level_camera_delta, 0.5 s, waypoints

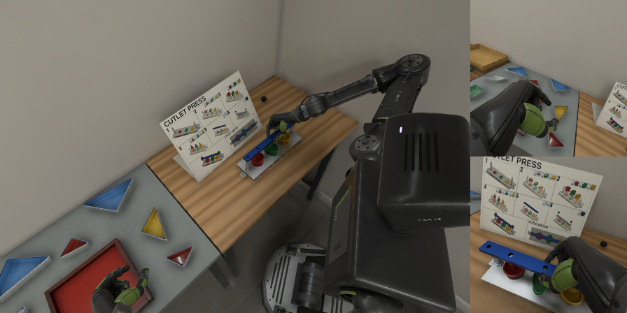R 109 771 646, -32 90 -29, -68 0 74, 12, tips 17 28 124, 17 65 126, 6 45 63, -10 43 55, -22 42 51. L -261 564 94, 11 64 76, 99 1 -15, 18, tips 15 -24 124, 15 -70 126, 7 -44 74, -10 -40 66, -21 -39 59. Base. Camera 886, -5 81 58, 100 6 0

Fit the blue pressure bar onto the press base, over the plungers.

R500512501500500500488t503522492i502477492m500500500r500500500l500500500 L500500500500500500499t500499500i501500500m500500500r500500500l499500500 B500500500
